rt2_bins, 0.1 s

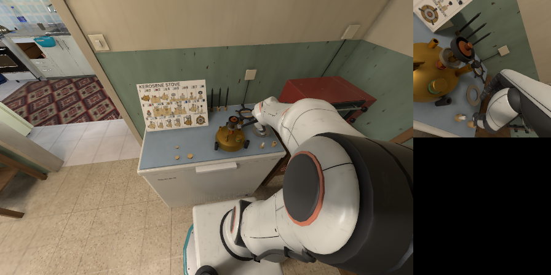R 492 -230 151, -4 -39 -92, 99 -15 2, 24, tips 21 35 176, 22 99 178, 9 61 105, -14 57 94, -30 55 84. Base. Head -8 50. Camera 17 145 708, 64 -9 -77, -14 -99 0

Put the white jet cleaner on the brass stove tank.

0 125 124 124 123 129 123 211 128 128 128 128 128 128 128 128 128 128 128 128 128 128 128 128 128 128 128 128
